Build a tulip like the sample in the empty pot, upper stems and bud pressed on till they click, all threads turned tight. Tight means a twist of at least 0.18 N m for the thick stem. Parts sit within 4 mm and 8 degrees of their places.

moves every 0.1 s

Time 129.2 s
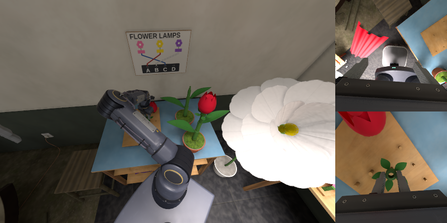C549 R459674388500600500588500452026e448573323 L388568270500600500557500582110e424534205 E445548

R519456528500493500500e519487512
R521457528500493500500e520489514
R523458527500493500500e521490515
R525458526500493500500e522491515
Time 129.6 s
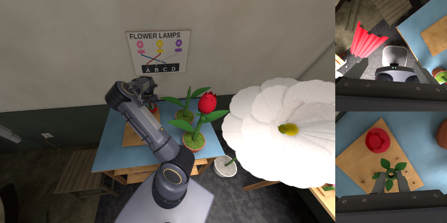C549 R467656400500600500592500461026e457568328 L388568270500600500557500582110e424534204 E445548

R527457525500492500500e523492515
R529458522500492500500e524492514
R531457520501493500500e525492514
R532459516500493500500e525492512
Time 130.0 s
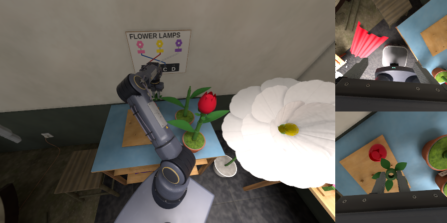C549 R479639410500600500596500471026e467564334 L388568270500600500557500582110e424534204 E445548

R534458514500493500500e526492512
R536459509500493500500e526491509
R537458505501493500500e526491507
R538459500500493500500e525490504
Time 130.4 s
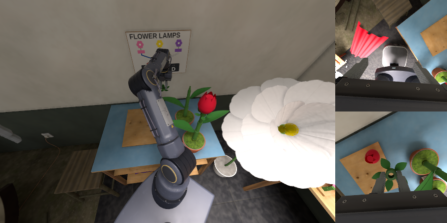C549 R493622415500600500598500481026e477560337 L388568270500600500557500582110e424534204 E445548

R540460495500492500500e525489502
R541462490500492500500
R541464485500493500500
R540467480500493500500
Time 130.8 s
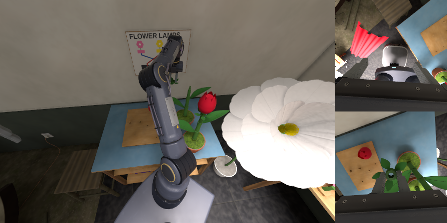C549 R510606411500600500600500492026e488554336 L388568270500600500557500582110e424534204 E445548

R540470475500493500500
R539474470500493500500e517480482
R537479467500493500500e515480479
R533488467500494500500e513481477
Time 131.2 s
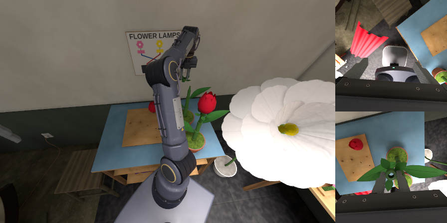C549 R526595400500600500600500502026e496545329 L388568270500600500557500582110e424534205 E445548

R527497470500495500500
R517507479499496500500
R507514490
R501511497500499499500
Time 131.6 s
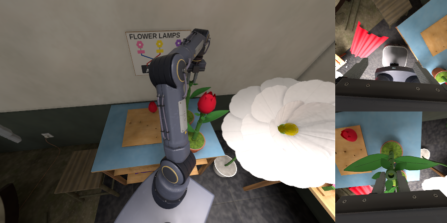C549 R534597392499600499600501508026e499541323 L388568270500600500557500582110e423534205 E445548

R500504499
hold
hold
R500499498
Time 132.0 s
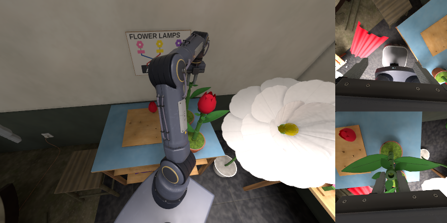C549 R534599392500600500600500508026e499541322 L388568270500600500557500582110e424534205 E445548

hold
hold
R500500498
R500502498
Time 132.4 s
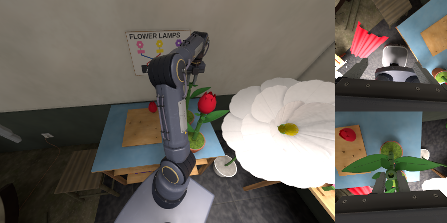C549 R534599392500600500600500508026e499541322 L388568270500600500557500582110e424534205 E445548

R500504498
R500505499
R500505499
R500505498
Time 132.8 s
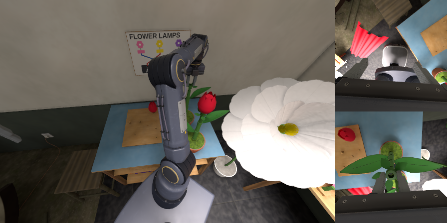C549 R534601392500600500600500508026e498541322 L388568270500600500557500582110e424534205 E445548

R500505498
R501505498
R501505499
R500505499
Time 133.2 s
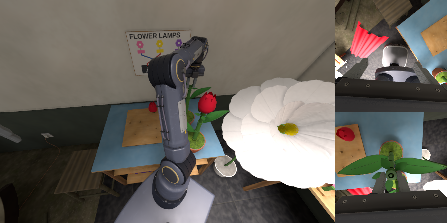C549 R534604392500600500600500508026e498541322 L388568270500600500557500582110e424534205 E445548

R500505499
R500505498
R501505498
R500505498
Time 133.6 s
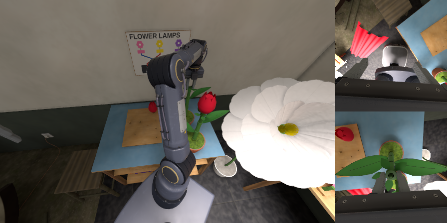C549 R534607392500600500600500508026e498541322 L388568270500600500557500582110e424534205 E445548

R500504499
R500504499
R501504499
hold
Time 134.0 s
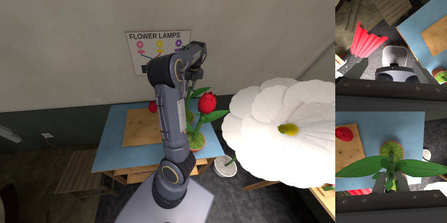C549 R534608392500600500600500508026e498541323 L388568270500600500557500582110e424534205 E445548

R500499499
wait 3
R501499498
hold
R501499498500500500511
hold
hold
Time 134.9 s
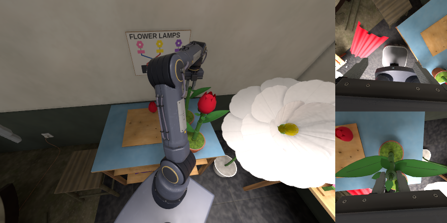C549 R534608392500600500600500508026e498541323 L388568270500600500557500582110e424534205 E445548

hold
hold
R500499499
R500498499
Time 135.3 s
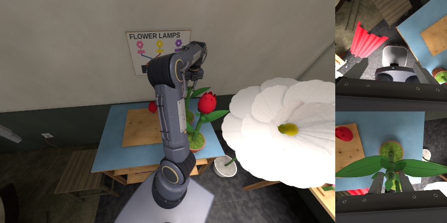C549 R534608392500600500600500508037e498541323 L388568270500600500557500582110e424534205 E445548

R500489499501501500500
R499476500502501500540
R493471507503501501540
R485473515504502501540
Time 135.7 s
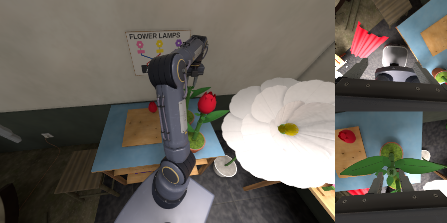C549 R533601393500600502600500507037e499540321 L388568270500600500557500582110e423534205 E445548

R474489524506502500540
R464504529507503500540e481509509
R458518529508503500540e475510508
R457526525508503500540e474509505
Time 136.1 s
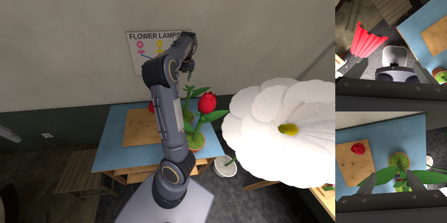C549 R519601405500599511600500503078e492543324 L388568270500600500557500582110e424534205 E445548

R458531520508503501532e475507500
R458534516508503501500e474507499
R459536512508503500500e473508496
R460537508508503500500e473509495
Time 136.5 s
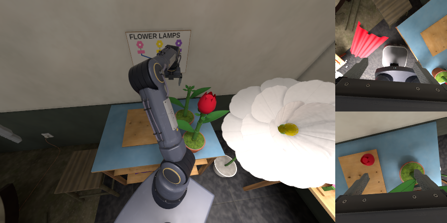C549 R502616412500598522600500499110e482547324 L388569270500600500557500582110e424534204 E445548

R460539504508503500500e471510494
R462538502508503500500
R461540499508503500500
R461542497508503500500
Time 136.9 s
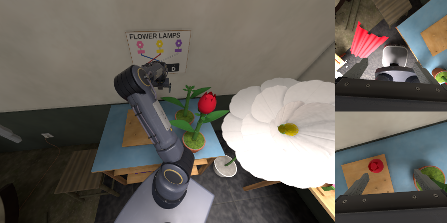C549 R485633414502594533600500494110e470551322 L388569270500600500557500582110e424534204 E445548

R465541494508503499500
R467541492508503499500
R468542490508503500500e470521492
R470544489508504500500
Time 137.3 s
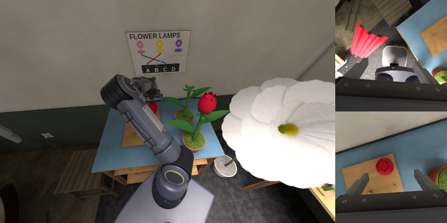C549 R471651412504590543599500489110e458558319 L388569270500600500557500582110e424534204 E445548

R478539491507503499500
R488530493505502499500
R495517496
R499506498
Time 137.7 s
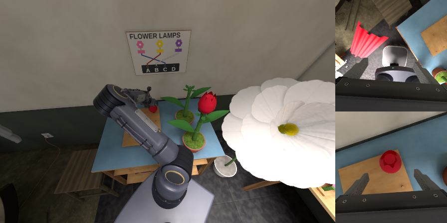C549 R465664409507587549599500486110e451565318 L388568270500600500557500582110e424534204 E445548

hold
hold
R501507504
R502517510
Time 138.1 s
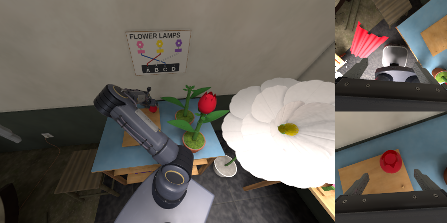C549 R464665410507587549599500486110e451566319 L388568270500600500557500582110e424534205 E445548

R503526515
R502528517
R502531517
R503530517
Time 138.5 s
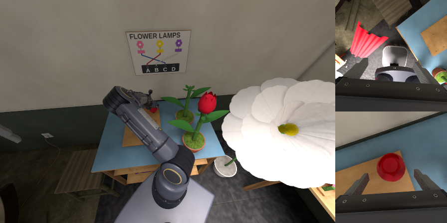C549 R465677416507587549599500486110e451575329 L388568270500600500557500582110e424534204 E445548

R503525514
R502519510
R501510506
hold
